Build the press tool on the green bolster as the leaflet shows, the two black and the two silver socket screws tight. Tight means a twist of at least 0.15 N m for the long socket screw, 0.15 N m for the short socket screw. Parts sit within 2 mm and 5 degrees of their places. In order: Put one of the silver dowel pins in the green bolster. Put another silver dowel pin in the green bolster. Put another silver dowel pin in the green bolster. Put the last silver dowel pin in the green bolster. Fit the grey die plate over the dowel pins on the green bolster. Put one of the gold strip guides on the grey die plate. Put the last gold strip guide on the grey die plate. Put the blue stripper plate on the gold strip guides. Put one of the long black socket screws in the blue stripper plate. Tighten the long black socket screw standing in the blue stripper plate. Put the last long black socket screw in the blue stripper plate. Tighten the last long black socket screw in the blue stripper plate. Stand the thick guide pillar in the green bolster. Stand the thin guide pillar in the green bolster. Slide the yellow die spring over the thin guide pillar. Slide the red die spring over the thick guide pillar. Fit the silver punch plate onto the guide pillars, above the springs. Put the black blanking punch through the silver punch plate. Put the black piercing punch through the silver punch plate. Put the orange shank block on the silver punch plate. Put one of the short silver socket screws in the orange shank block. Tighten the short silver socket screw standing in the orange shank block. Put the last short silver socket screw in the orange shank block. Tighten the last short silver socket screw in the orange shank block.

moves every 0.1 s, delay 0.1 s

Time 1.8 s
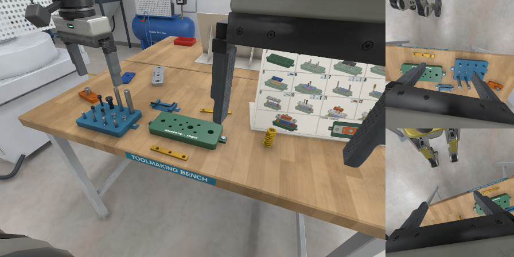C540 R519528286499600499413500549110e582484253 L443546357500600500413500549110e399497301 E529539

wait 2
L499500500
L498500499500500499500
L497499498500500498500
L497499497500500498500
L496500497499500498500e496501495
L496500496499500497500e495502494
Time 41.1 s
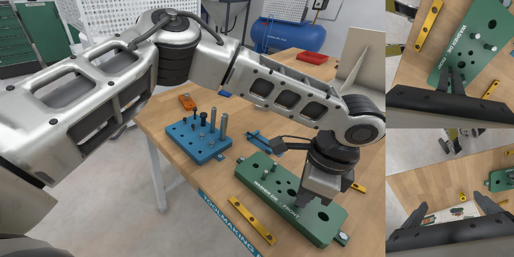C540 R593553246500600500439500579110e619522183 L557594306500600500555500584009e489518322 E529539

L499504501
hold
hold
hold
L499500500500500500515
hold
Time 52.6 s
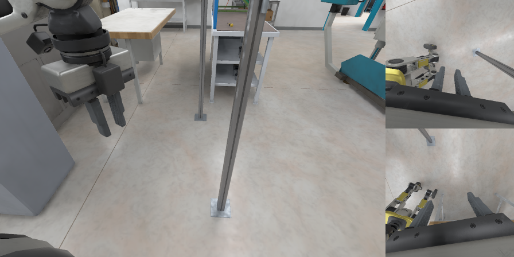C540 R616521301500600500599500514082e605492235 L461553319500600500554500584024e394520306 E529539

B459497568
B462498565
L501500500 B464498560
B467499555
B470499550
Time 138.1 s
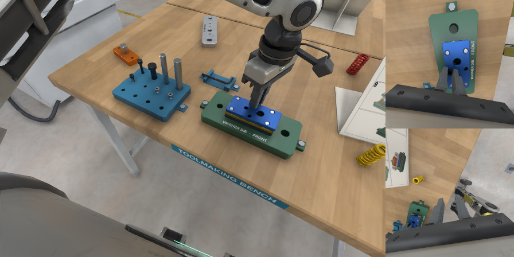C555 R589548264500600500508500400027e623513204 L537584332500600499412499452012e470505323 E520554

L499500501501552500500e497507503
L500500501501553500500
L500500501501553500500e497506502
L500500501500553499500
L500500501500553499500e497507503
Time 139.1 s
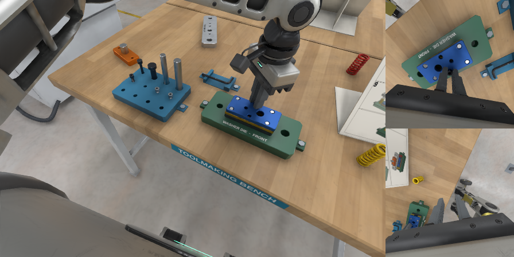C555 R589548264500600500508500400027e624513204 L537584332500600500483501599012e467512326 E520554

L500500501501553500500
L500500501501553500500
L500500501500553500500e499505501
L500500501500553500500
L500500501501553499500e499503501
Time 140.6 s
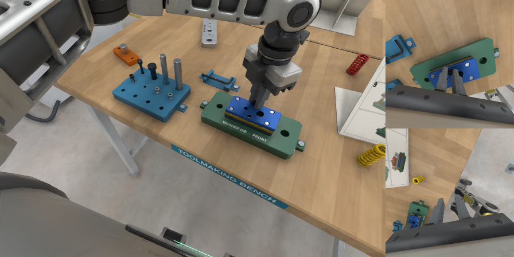C555 R589548264500600500508500400027e623513204 L537584333500600499539499408012e466520327 E520554

L499500501500465500509
L500500500500452500500
L500500499500447501500e501496499
L500500499499446501500
L501500499499446500500e502495499
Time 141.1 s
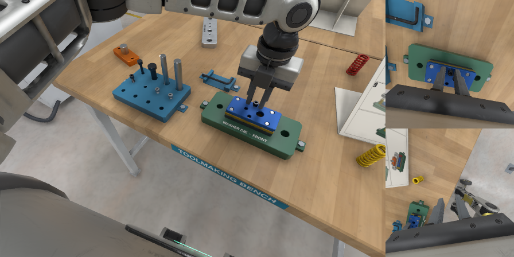C555 R589548264500600500508500400027e624513204 L537584333500600500592500460021e466518327 E520554

L500500500500447500500
L500499500500447501500e502495499
L500500500500447501500
L501500500500447500500e501495499
L500500500500446500500
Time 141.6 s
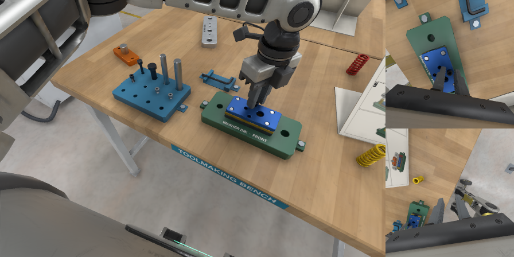C555 R589548264500600500508500400027e624513204 L537584333500600500583500556021e466516327 E520554

L499500500500446500500e501494499
L500500500499447500500
L500500500499447500500e502492498
L500500500500446500500
L500499500500447500500
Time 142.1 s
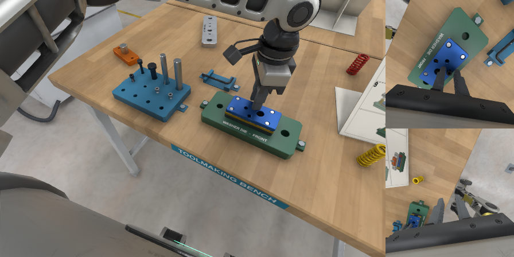C555 R589548264500600500508500400027e624513204 L537584333500600500487500599021e467512326 E520554

L500500499499447500500
L500500500499446501500e503494498
L500500500500446501500
L500499500500447500500e503490497
L500500500500447500500
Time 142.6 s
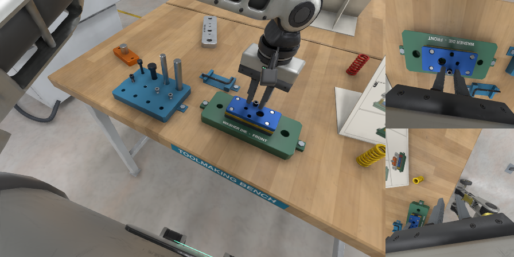C555 R589548264500600500508500400027e623513204 L537584333500600500414500551021e468510325 E520554

L500500500500447500500
L500500500499447500500e503492497
L500500500499447500500
L500500500500446500500
L500500500500446500500e504491496
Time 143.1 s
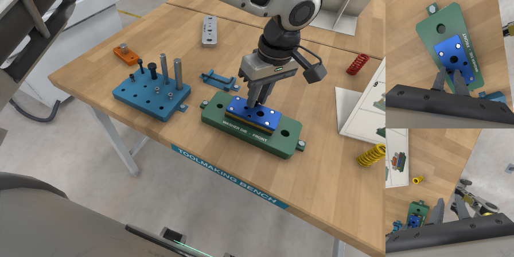C555 R589548264500600500508500400027e624513204 L537584333500600499411500455021e470505324 E520554

L501499500500447500500
L500500500500447501500
L500500500500450500500e505491495
L500500500500469500500
L500499500500489500500
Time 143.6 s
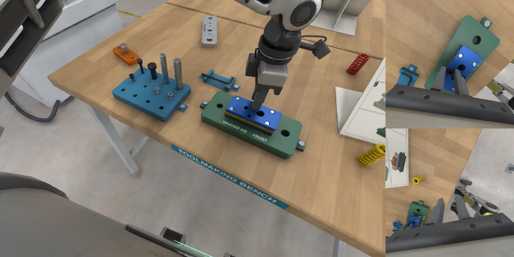C555 R589548264500600500508500400027e624513204 L537584333500600500485500401021e472500321 E520554

hold
hold
L500501500500524500479
L500501500500547500500e496509505
L500500500500555500500
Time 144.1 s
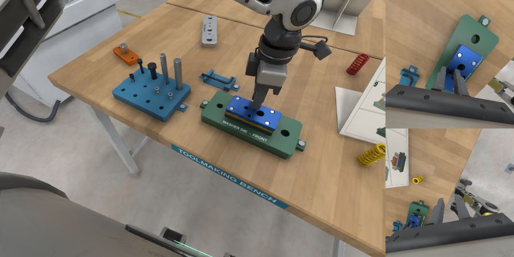C555 R589548264500600500508500400027e624513204 L537584332500600499465499406012e472501322 E520554

L500500501500555500500e496508504
L499500501500555500500
L499500501500555499500
L500500501500555499500e496507503
L500500501501555500500
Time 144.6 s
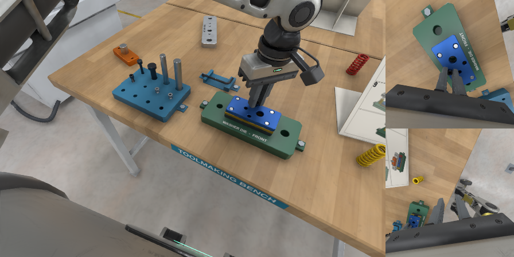C555 R589548264500600500508500400027e623513204 L537584332500600499402500482012e469506324 E520554

L500500501501555500500
L500500501501555500500e496508503
L499500501500555500500
L499500501500555500500e499503501
L499500501500555500500
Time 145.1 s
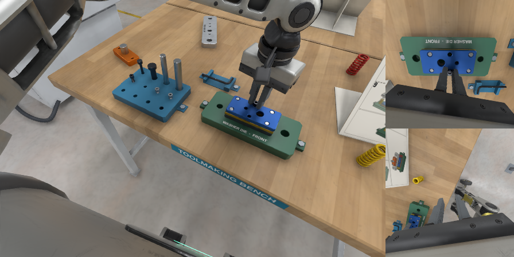C555 R589548264500600500508500400027e623513204 L537584332500600500435500576012e468511326 E520554

L500500501501556500500
L500500501501556500500
L500500501501555499500e498503501
L499500501500555500500
L499500501501555500500
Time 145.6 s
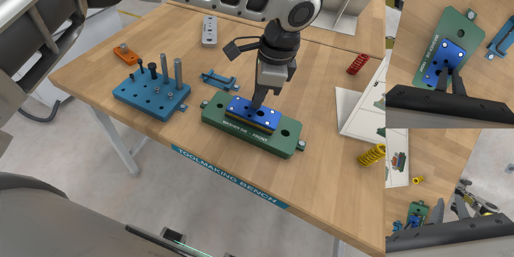C555 R589548264500600500508500400027e624513204 L537584332500600500533500595012e467513326 E520554

L499500501501555500500e498503501
L500500501501555500500
L500500501500555500500
L500500501500555500500e499504501
L499500501501555499500
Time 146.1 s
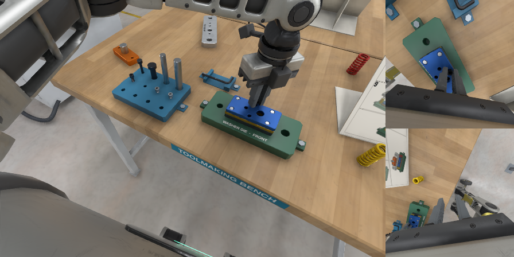C555 R589548264500600500508500400027e623513204 L537584332500600499598500520012e466517327 E520554

L499500501501556499500
L500500501501556500500e499503500
L500500501501555500500
L499500501500555500500e500501500
L499500501500550500500
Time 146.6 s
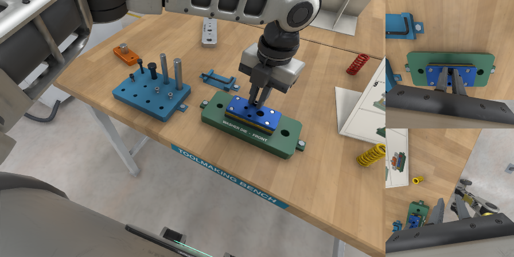C555 R589548264500600500508500400027e623513204 L537584332501600499566499425012e466519327 E520554

L499500501501521500500
L499500501501488500510
L500500501500465500509e501495499
L500500500500452500500
L501499499500447501500
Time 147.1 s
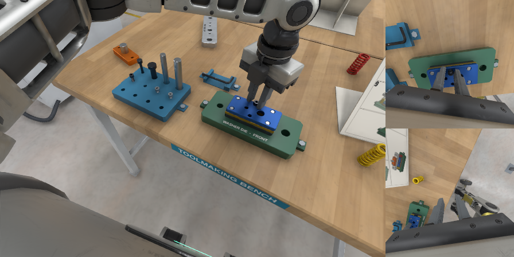C555 R589547264500600500508500400027e624513204 L537583333501600500569499427021e466518327 E520554

L500499499499447500500
L500500499499447500500e501496500
L500501500500446500500
L501500500500446500500e502494499
L500501499499447500500
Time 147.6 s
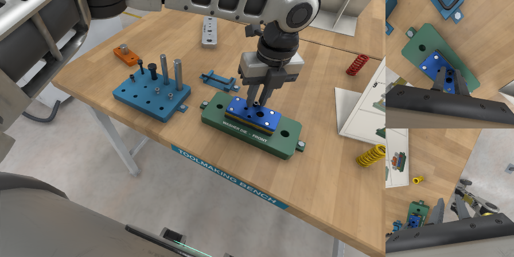C555 R589548264500600500508500400027e624513204 L537584333501600500598499520021e466517327 E520554

L500499500500447500500e502495499
L499500500500447501500
L500500500499447500500e502495499
L500500500499446500500
L500500500500446500500e502492498
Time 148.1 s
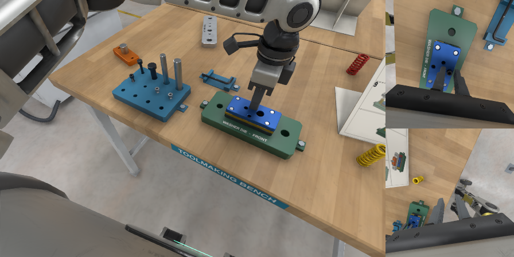C555 R589548264500600500508500400027e624513204 L537584333500600500526500596021e467514326 E520554

L500500500500447501500
L500499500500447500500
L500500500500446500500e501493498
L500500500499446500500
L500500500499447500500
